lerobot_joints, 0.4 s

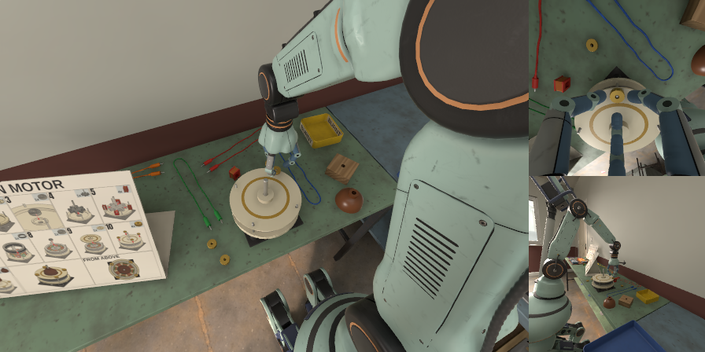R joints 2 5 116 0 48 166, 383 -15 127, 0 0 -100, -98 -20 0, 36, tips 0 -26 147, 22 13 146, -23 13 147. Torso joints 163. Base. Head -25 55. Camera 46 180 623, 52 -24 -82, -42 -91 0
{"j1.pos": 2.2, "j2.pos": 4.7, "j3.pos": 115.8, "j4.pos": 0.5, "j5.pos": 48.5, "j6.pos": 166.1, "grip.pos": 25, "thumb_x.pos": 0.0, "thumb_y.pos": -26.1, "thumb_z.pos": 146.6, "index_x.pos": 22.2, "index_y.pos": 13.1, "index_z.pos": 146.3, "middle_x.pos": -22.5, "middle_y.pos": 13.1, "middle_z.pos": 146.6, "t1.pos": 163.5, "forward.pos": 0.0, "left.pos": 0.0, "turn_left.pos": 0.0, "pan.pos": -25.0, "tilt.pos": 54.9}

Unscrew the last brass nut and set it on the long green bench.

{"j1.pos": 2.3, "j2.pos": 6.6, "j3.pos": 117.2, "j4.pos": 0.5, "j5.pos": 45.2, "j6.pos": 166.0, "grip.pos": 25, "thumb_x.pos": 0.0, "thumb_y.pos": -26.2, "thumb_z.pos": 145.9, "index_x.pos": 22.1, "index_y.pos": 13.1, "index_z.pos": 146.3, "middle_x.pos": -23.3, "middle_y.pos": 13.0, "middle_z.pos": 146.1, "t1.pos": 163.5, "forward.pos": -0.1, "left.pos": 0.0, "turn_left.pos": 0.0, "pan.pos": -25.2, "tilt.pos": 54.9}
